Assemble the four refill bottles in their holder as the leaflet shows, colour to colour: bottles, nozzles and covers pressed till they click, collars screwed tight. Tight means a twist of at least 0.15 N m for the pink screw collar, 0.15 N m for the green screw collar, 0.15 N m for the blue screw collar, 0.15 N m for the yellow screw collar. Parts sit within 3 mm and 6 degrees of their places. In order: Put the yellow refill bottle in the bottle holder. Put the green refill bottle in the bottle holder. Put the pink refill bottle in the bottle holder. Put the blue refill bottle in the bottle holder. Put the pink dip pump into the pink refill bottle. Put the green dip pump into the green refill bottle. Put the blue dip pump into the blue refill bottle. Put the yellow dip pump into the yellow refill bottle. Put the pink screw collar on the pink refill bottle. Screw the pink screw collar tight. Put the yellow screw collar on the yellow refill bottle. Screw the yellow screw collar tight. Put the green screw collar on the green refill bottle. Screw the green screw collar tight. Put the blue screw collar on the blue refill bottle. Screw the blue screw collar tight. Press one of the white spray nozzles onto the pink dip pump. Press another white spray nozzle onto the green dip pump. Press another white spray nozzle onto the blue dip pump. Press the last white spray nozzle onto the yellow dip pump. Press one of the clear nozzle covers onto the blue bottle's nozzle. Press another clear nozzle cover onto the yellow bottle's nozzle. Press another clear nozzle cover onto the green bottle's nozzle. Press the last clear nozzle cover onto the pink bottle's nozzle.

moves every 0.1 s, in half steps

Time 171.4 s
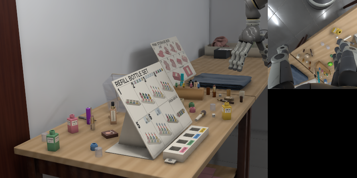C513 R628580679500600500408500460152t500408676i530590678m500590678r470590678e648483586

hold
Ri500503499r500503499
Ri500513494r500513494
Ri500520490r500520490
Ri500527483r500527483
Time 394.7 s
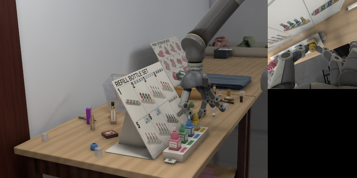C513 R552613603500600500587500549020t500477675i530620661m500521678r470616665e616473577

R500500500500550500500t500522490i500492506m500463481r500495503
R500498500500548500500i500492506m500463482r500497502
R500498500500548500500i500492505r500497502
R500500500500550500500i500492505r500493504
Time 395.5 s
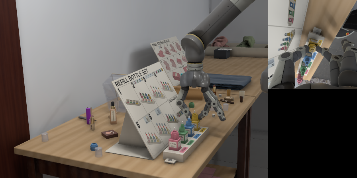C513 R552613603500600500598500478020t500477675i530600674m500521678r470603673e618481566

R500498500500504500500i500495502r500498501
Ri500496502r500497501
hold
hold
Rt500515495m500475490r500499500
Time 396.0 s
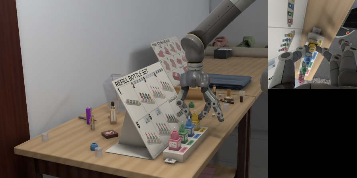C513 R552613603500600500597500477020t500477675i530595677m500521678r470599675e618481566

Rt500503499i500501500m500494498r500501500
Rt500499500m500501500
Rt500498500m500502500
Rt500497500m500503500
Rt500497500
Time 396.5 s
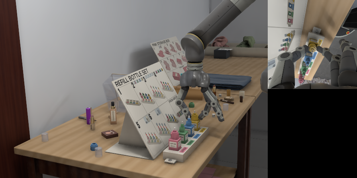C513 R552613603500600500597500477027t500474675i530596676m500524678r470600674e619481566

hold
Ri500512493m500502500r500510494
Rt500499500i500520488r500514491
Rt500499500i500520487r500519487
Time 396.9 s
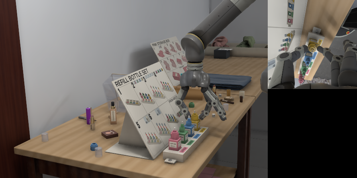C513 R552613603500600500597500477031t500472675i530610668m500526678r470610668e619481566

Rt500499500i500515489r500514490
Rt500499500i500510492r500510492
Ri500507494r500505495
Rr500503497
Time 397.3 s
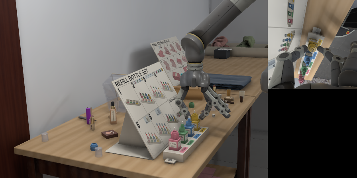C513 R552613603500600500597500476032t500472676i530622659m500526678r470621660e619481566

Ri500503498r500504496
Rt500504500m500494499r500504496
Rr500504496
Rt500504500m500495500
Rt500504500m500501500
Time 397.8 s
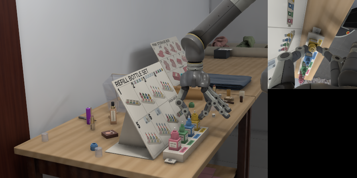C513 R552613603500600500597500476025t500475676i530625657m500523678r470620661e619481566

R500500500t500501500m500498499
Rt500509497i500497502m500483494r500502498
Rt500518493i500494505m500469487r500499501
Rt500523490i500493506m500464482r500495504
Ri500492506m500466483r500494505
Rt500523490i500492506m500465483r500493505
